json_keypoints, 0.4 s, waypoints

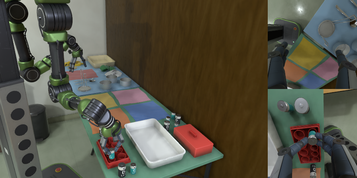R 106 -548 881, 0 0 -100, -91 42 0, 16, tips 0 -18 145, 12 15 146, -12 15 146. L 462 202 1026, 0 0 -100, 98 17 0, 126, tips 0 75 145, 12 -74 147, -12 -74 147. Base. Camera -408 -1111 1523, 70 60 -40, 66 -75 3
{"right": {"points": [106.2, -548.3, 1001.4, 122.1, -555.4, 881.4, 89.6, -540.2, 881.5], "thumb": [0.0, -17.9, 144.7], "index": [11.5, 15.3, 146.2], "middle": [-11.5, 14.9, 146.0]}, "left": {"points": [462.2, 202.3, 1146.4, 534.1, 215.0, 1026.3, 390.2, 189.8, 1026.4], "thumb": [0.0, 75.2, 145.4], "index": [11.5, -74.1, 146.5], "middle": [-11.5, -74.1, 146.5]}, "base": [0.0, 0.0, 0.000]}

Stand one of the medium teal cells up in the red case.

{"right": {"points": [105.8, -547.7, 988.9, 115.0, -551.7, 868.8, 95.9, -542.8, 868.9], "thumb": [0.0, -4.1, 139.9], "index": [11.5, 2.0, 141.2], "middle": [-11.5, 2.6, 141.2]}, "left": {"points": [462.2, 202.2, 1146.4, 534.0, 214.9, 1026.4, 390.1, 189.7, 1026.4]}, "base": [0.1, -0.2, 0.000]}
